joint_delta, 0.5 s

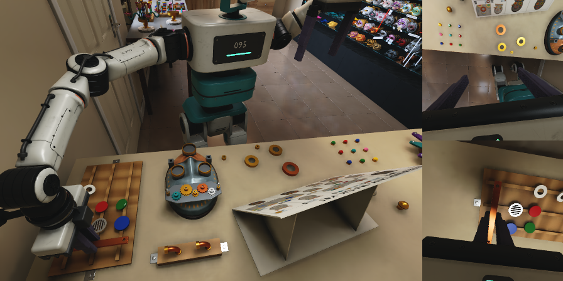R joints 98 54 -115 42 107 -81 89, 530 -576 69, 0 0 -100, -97 23 0, 15. L joints 154 38 -113 103 -39 100 -121, 332 170 379, 0 0 -100, 0 -100 0, 128. Torso joints 381. Base. Camera 791 -383 610, -65 29 -70, 38 93 4

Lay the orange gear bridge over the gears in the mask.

R632553500782455435726494 B500500500
